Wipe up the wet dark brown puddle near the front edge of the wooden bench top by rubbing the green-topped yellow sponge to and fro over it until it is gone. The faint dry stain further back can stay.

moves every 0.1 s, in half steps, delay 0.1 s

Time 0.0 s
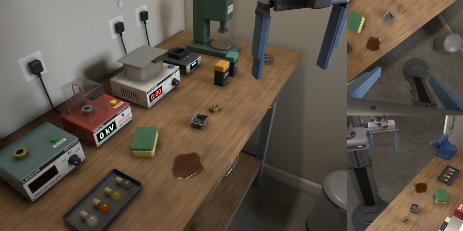C538 R551570370499600500598501518128e609482322

hold
R485510507503492504500
R464524515508482509500
R447534523510474510500
R440538526511470512500
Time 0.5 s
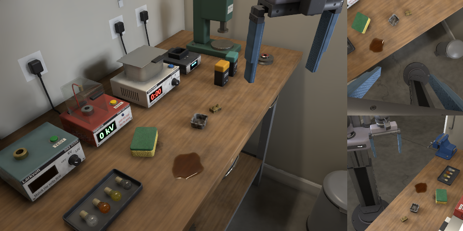C538 R546573372495600504596504527128e608483323

R436540527513468514500
R436538527513470514500
R438538527513470514500
R438538527513468516500
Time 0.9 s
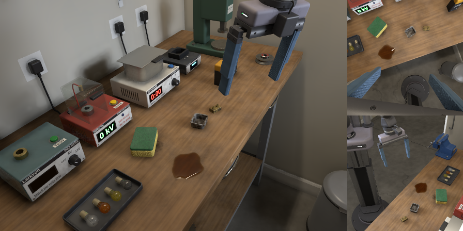C538 R532581378484598510587509549128e602486327

R438540527513468516500
R438538525511470514500
R436538525511468514500
R436538525513468514500
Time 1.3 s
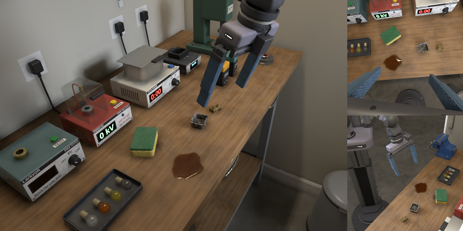C538 R518590383471595513571512569128e595490331

R438538525513470514500
R437538523513470516500
R437538523513468516500
R439540521513468514500
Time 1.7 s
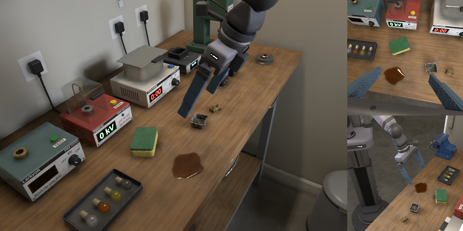C538 R505599388459590514552511585128e588497337

R439540521511470514500
R438542519511468516500
R440544516513468516500
R442544514513468516500
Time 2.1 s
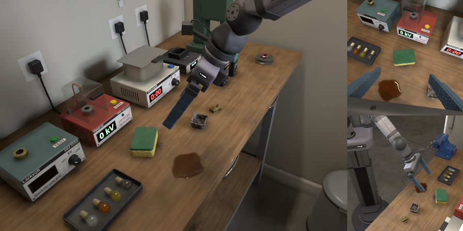C538 R491608392447584510529507595128e582507343

R447542509511470514500
R454540505511474512500
R470526504508484509500
R486510503
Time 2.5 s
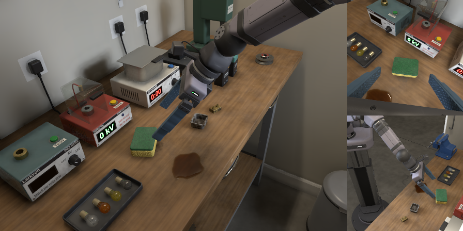C538 R481617394438579505509501600128e576520349

R498500500500498502500
hold
hold
R496502501
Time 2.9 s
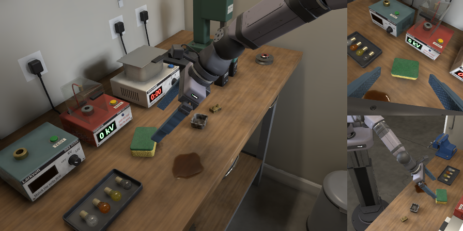C538 R480617394437578505507500600128e575522350

R486516503
R476534505
R469546506500502500500
R464548505
